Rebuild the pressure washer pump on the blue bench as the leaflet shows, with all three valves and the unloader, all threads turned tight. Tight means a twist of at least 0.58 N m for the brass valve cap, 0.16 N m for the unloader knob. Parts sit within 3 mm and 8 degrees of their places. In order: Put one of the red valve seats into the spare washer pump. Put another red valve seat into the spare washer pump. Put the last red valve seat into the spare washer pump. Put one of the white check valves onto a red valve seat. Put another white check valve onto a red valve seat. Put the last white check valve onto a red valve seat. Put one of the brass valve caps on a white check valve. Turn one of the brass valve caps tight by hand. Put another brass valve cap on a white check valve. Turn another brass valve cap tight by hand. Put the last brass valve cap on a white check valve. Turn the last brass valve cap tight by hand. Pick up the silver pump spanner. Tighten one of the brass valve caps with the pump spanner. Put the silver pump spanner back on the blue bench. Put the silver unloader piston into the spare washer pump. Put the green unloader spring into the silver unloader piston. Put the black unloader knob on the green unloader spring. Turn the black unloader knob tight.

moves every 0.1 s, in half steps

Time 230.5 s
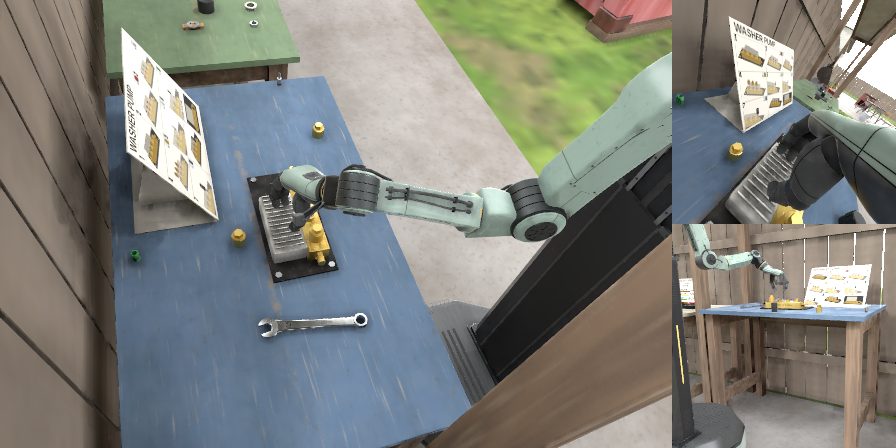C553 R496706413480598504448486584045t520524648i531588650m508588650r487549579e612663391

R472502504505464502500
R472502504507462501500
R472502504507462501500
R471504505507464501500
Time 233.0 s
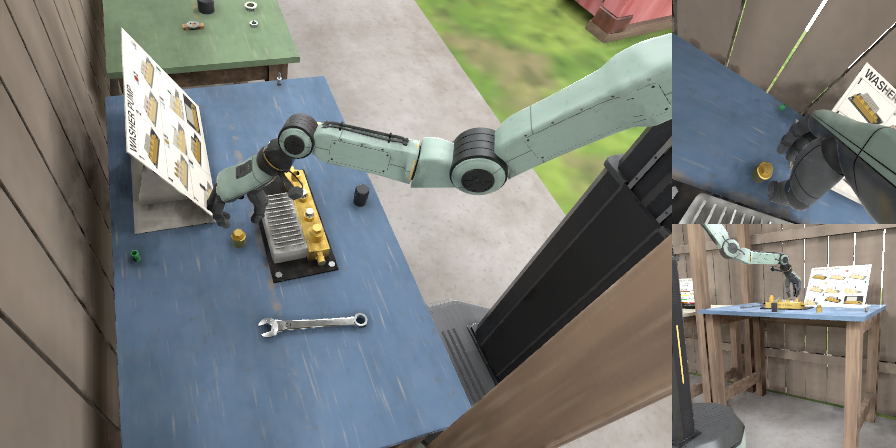C553 R470717414500600500401500487045t520524648i531588650m508588650r487549579e583648405

R492534486503502501500
R497542490
R499538494
R499530498t500501500i500499500m500498500
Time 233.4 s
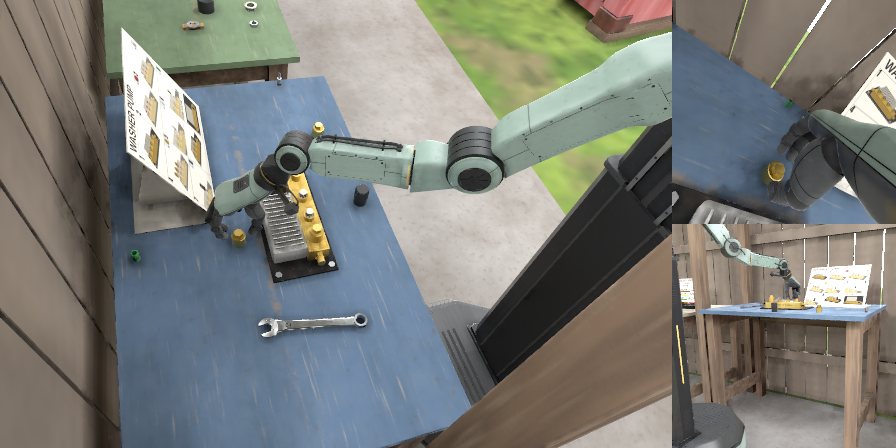C553 R469725412500600501401500488045t520524648i531588650m508588650r487549579e580647404

R500522500t500505500i500495500m500495500
R502516499t500508500i500492500m500491500
Rt499510500i500490500m500490500
R500502500t499509500m500495500
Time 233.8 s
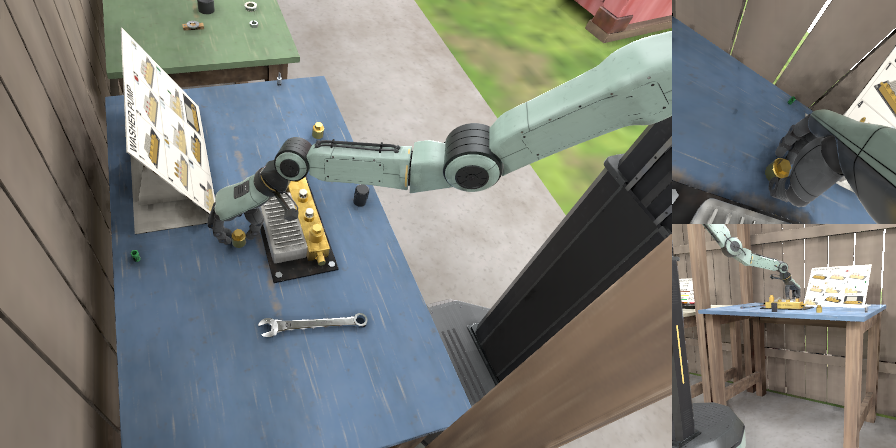C553 R469729412500600501401500488032t520530648i531582650m508581650r487549579e579646404

R500500500500498500500t500497500i499495500
Rt500501499i499500500m500498499
Rt501507498i499498499m500495498r500500498
Rt501511498i500498499r500500496
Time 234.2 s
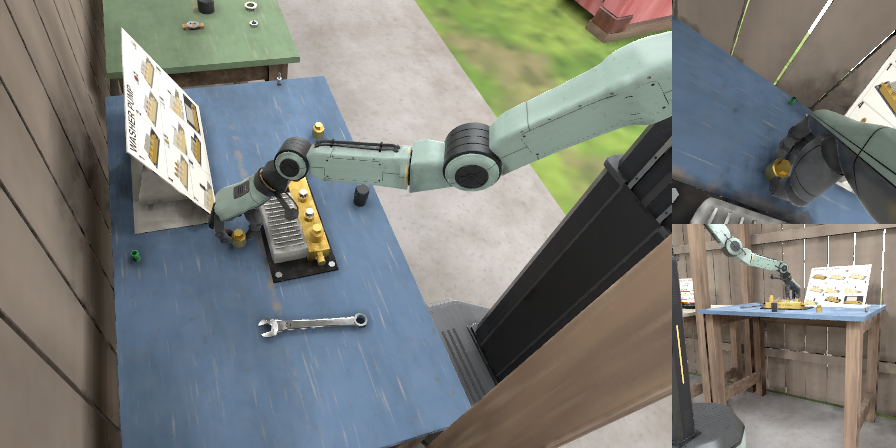C553 R469729412500600501401500487027t519531648i530578650m508578650r487549579e579646404

Rt501508499
Rt500508498i500497499r500500497
R500498500t500508498i499496499m500495498r500500497
R500490500r500500497
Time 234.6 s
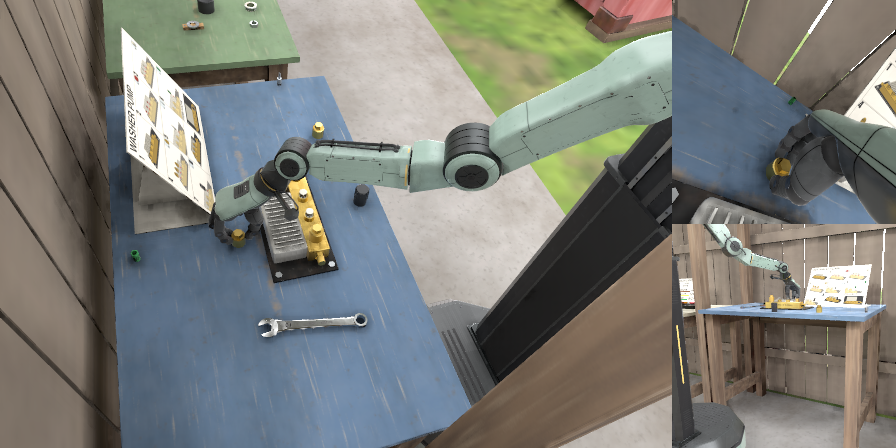C553 R469729412500600501401500487026t520533648i531578650m508578650r487549574e579646404

R502476499t500509498r500501497
R505460502501496502500r500501497
R511450503503488505500r500501497
R521452505503480510500t500511498i499495499r500501497
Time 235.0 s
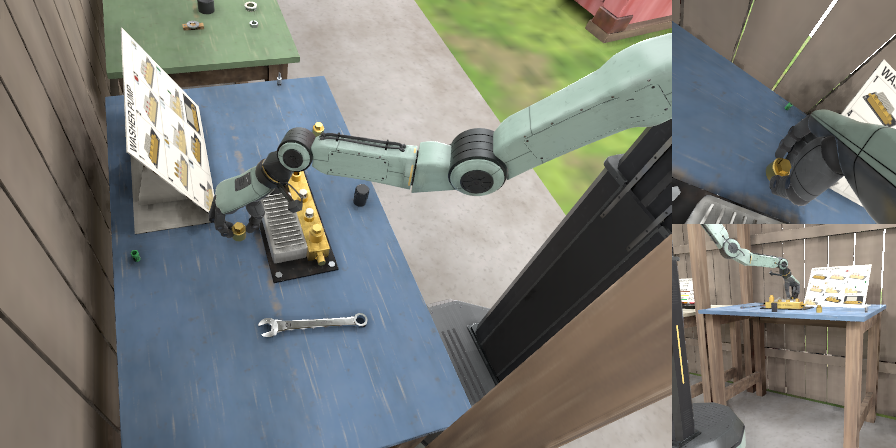C553 R470721412498600502401498483026t520533648i531578650m508578650r487550570e583649404

R529460507505474513500t500512497m500494498
R533466509506468515500r500501498
R533470509506466515500r500501499
R534474511505466513500
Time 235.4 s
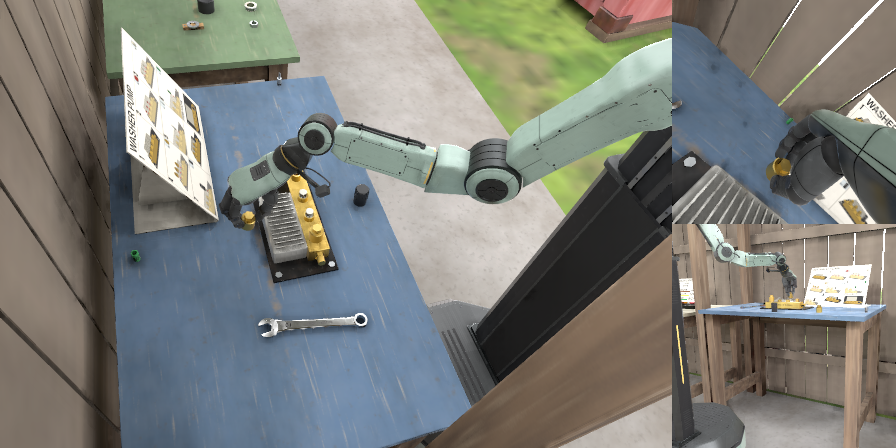C553 R475714414487599505407490464025t519533648i530578650m508578650r487551568e593655405

R534476511506464511500
R534478511507464508500
R535478510506464506500
R536480512505462502500
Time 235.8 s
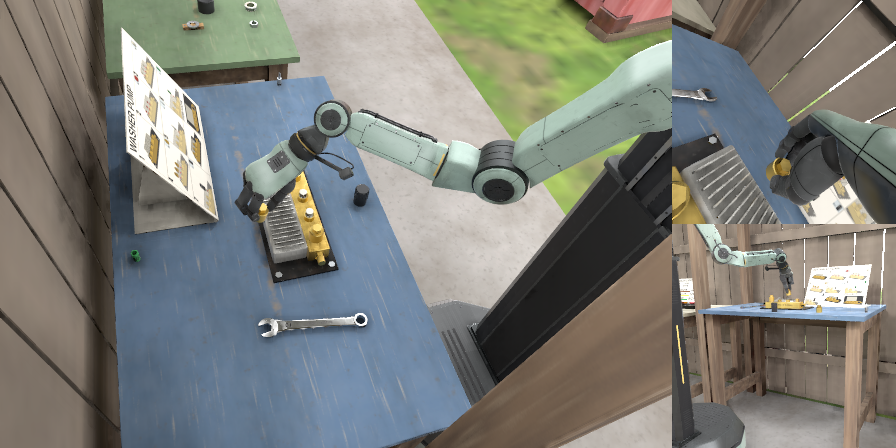C553 R482709416478597505421485440025t519533648i530578650m508578650r487551568e598657408

R535482515506462499500
R535484513506462499500
R536486512507462496500
R535486513508464493500
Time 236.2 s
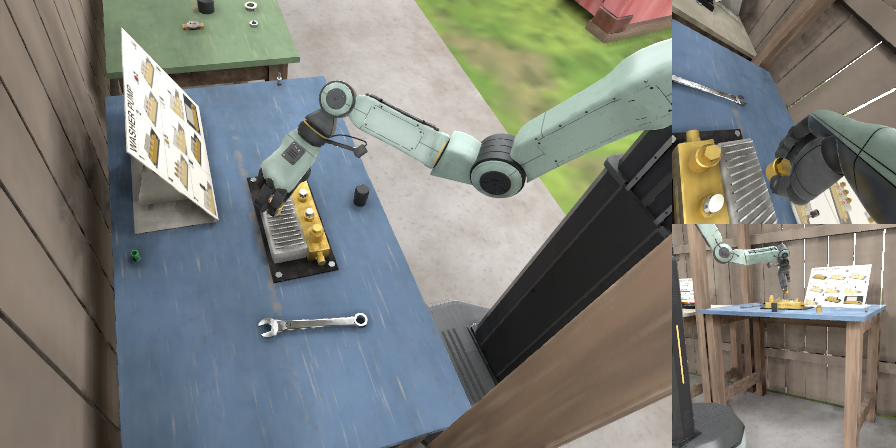C553 R491704419476597503445489417025t519533648i530578650m508578650r487551568e597656411

R533488514507464492500
R534490511504462491500
R534494511502464487500
R530496513501466486500
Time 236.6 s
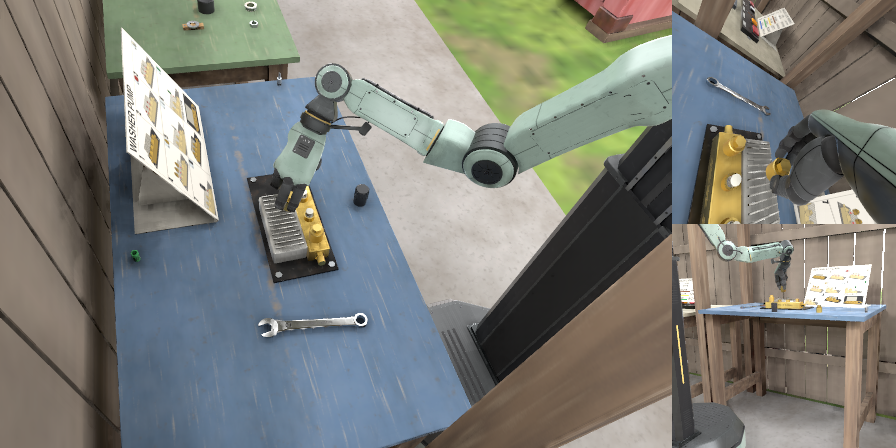C553 R499702421481598502469495405025t519533648i530578650m508578650r487551568e592652415

R530498513500466484500
R529500511501466481500
R526504511502468478500
R523510508501472481500
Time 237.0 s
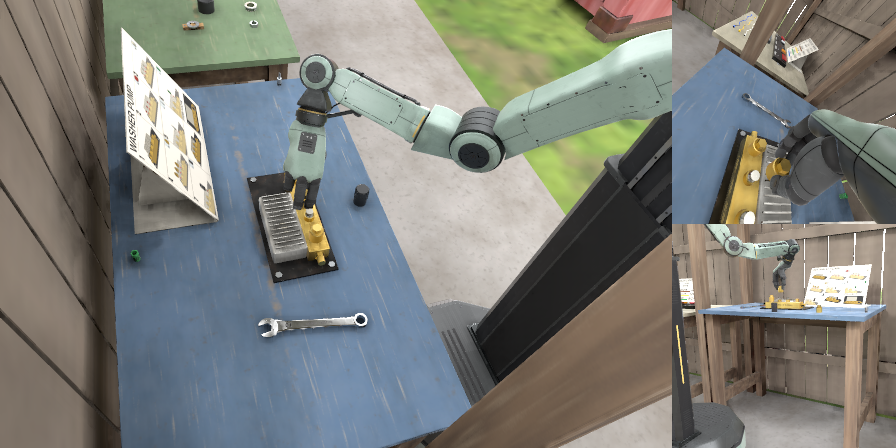C553 R505703423491600499491498400025t519533648i530578650m508578650r487551568e584646419

R519516506501476486500
R511524503502486492500
R504528503
R503518501
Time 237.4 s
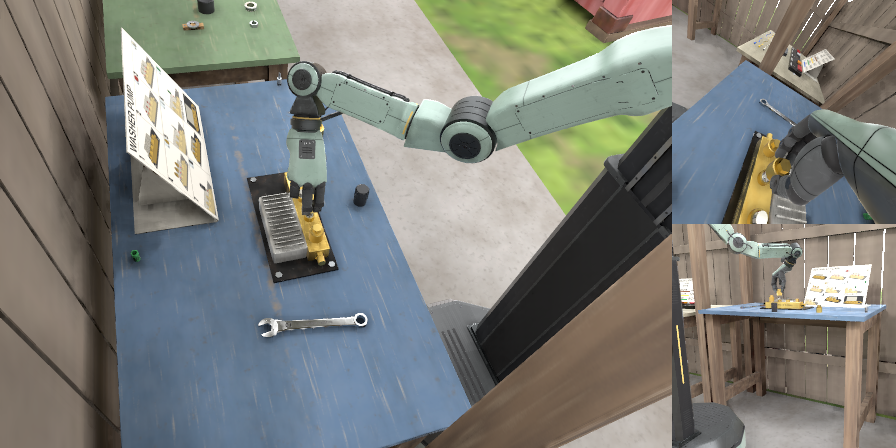C553 R509708425500600500505500400025t519533648i530578650m508578650r487551568e580643420

R500504500500500500500
hold
hold
R502502499502500499500
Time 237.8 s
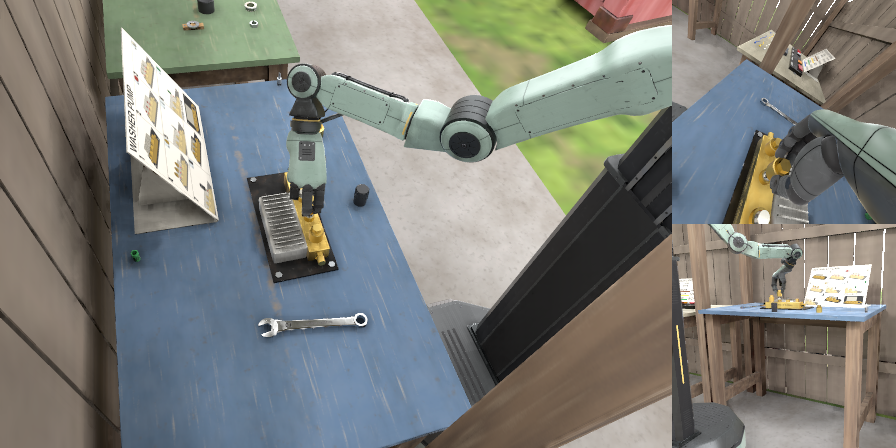C553 R509709425500600500505500400025t519533648i530578650m508578650r487551568e580643420

R502508499
R502514499
R500518500
R500522500
